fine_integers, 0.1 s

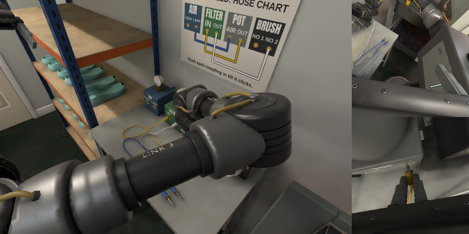R 565 -380 57, 37 -14 -92, -34 -94 0, 14. L 319 76 463, -24 -83 -50, -96 13 24, 110. Camera 82 -489 631, 69 31 -66, 43 -90 2
56513,-37965,5708,29617,-5230,6103,1356,31864,7629,46282,15201,-15190,6012,11000

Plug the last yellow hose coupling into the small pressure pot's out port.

57641,-38331,5682,29480,-5345,6458,0,32086,7539,46235,15217,-15175,5996,11000
